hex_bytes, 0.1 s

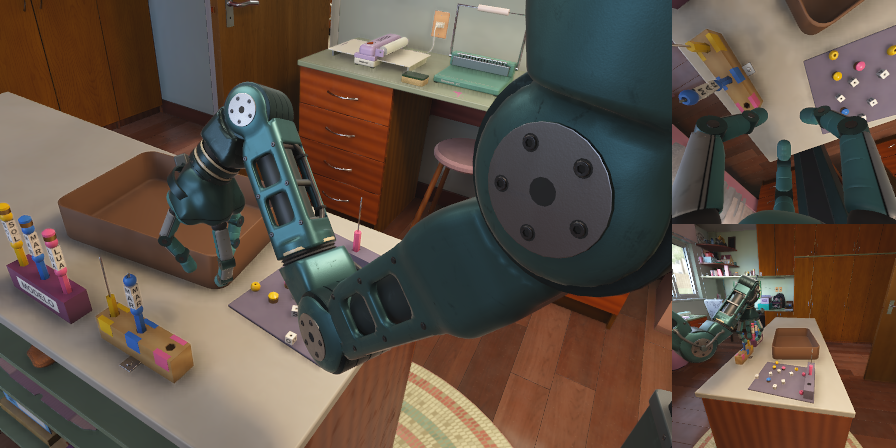R -150 454 551, -1 100 0, 100 1 5, 45, tips 0 -31 152, 26 15 152, -26 15 153. Base. Camera 614, 3 56 83, 100 -6 0

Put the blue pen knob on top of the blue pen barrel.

834905885803801824B25800800800800800800800800800800800800
